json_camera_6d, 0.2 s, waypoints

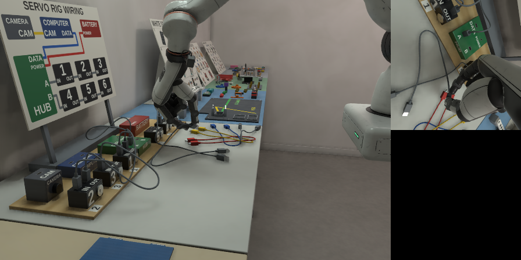R -16 -32 1018, 52 64 56, -85 47 25, 0, tips 30 55 175, 31 88 178, 8 53 98, -14 52 85, -30 52 79. Base. Camera 344, 1 -96 -28
{"arm": {"position": [-0.016, -0.032, 1.018], "rotation": [0.100, 0.607, -0.788, -0.849, 0.465, 0.251], "gripper": 0.000, "thumb": [0.030, 0.055, 0.175], "index": [0.031, 0.088, 0.178], "middle": [0.008, 0.053, 0.098], "ring": [-0.014, 0.052, 0.085], "little": [-0.030, 0.052, 0.079]}, "base": [0.000, 0.000, 0.000]}

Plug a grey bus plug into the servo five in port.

{"arm": {"position": [-0.027, -0.036, 1.019], "rotation": [0.177, 0.559, -0.810, -0.896, 0.433, 0.103], "gripper": 0.000, "thumb": [0.030, 0.061, 0.173], "index": [0.030, 0.082, 0.177], "middle": [0.008, 0.053, 0.098], "ring": [-0.014, 0.051, 0.086], "little": [-0.029, 0.052, 0.079]}, "base": [0.000, 0.000, 0.000]}
